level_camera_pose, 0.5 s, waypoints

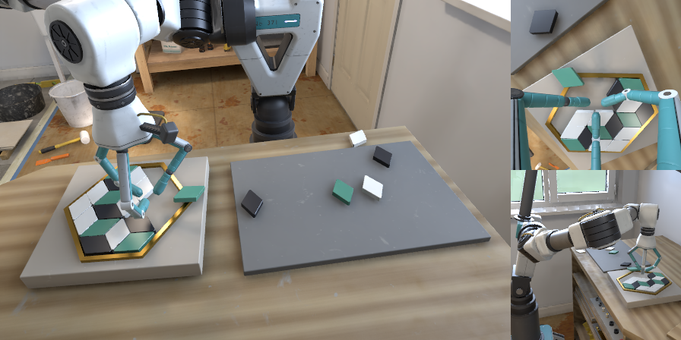R -197 418 422, 0 100 0, -83 0 -56, 22, tips 0 -18 167, 15 9 167, -15 9 167. Base. Camera 458, -3 63 77, 100 5 0
R451604356500600500417500444022t500500500i500500500m500500500 B500500500

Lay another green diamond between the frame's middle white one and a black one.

R456602358495600498420495440047t500487501i512507501m488507501
